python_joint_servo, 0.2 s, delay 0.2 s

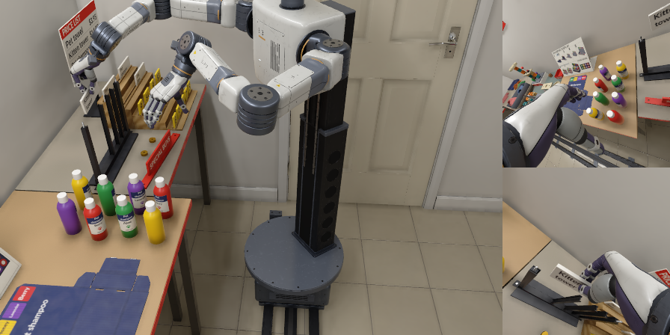R joints 95 49 -95 90 55 -86 78, 647 -340 1117, -3 -9 -100, 80 -59 3, 2, tips 15 37 124, 24 54 127, 6 54 125, -10 40 61, -21 38 55. L joints 90 24 -81 116 56 -98 87, 502 13 1148, 0 0 -100, -100 0 0, 96, tips 15 12 123, 21 -106 124, 4 -106 125, -13 -107 122, -28 -104 102. Torso joints 792. Base. Camera 884 1160 1855, -40 -69 -61, -86 52 -2
right.servo_j([1.664, 0.858, -1.656, 1.579, 0.957, -1.493, 1.359])
right.gripper.move(0.002)
right.move_thumb(0.015, 0.037, 0.124)
right.move_index(0.024, 0.054, 0.127)
right.move_middle(0.006, 0.054, 0.125)
right.move_ring(-0.010, 0.040, 0.061)
right.move_little(-0.021, 0.038, 0.055)
left.servo_j([1.567, 0.415, -1.408, 2.017, 0.985, -1.711, 1.511])
left.gripper.move(0.096)
left.move_thumb(0.015, 0.012, 0.123)
left.move_index(0.021, -0.106, 0.124)
left.move_middle(0.004, -0.106, 0.125)
left.move_ring(-0.013, -0.107, 0.122)
left.move_little(-0.028, -0.104, 0.102)
torso.move(0.792)
base.move(0.000, 0.000, 0.000)

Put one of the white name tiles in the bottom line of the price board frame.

right.servo_j([1.622, 0.792, -1.660, 1.536, 0.922, -1.484, 1.395])
right.gripper.move(0.000)
right.move_thumb(0.018, 0.060, 0.114)
right.move_index(0.021, 0.043, 0.122)
right.move_middle(0.005, 0.045, 0.120)
right.move_ring(-0.010, 0.041, 0.061)
right.move_little(-0.020, 0.038, 0.055)
left.servo_j([1.567, 0.418, -1.408, 2.019, 0.986, -1.709, 1.511])
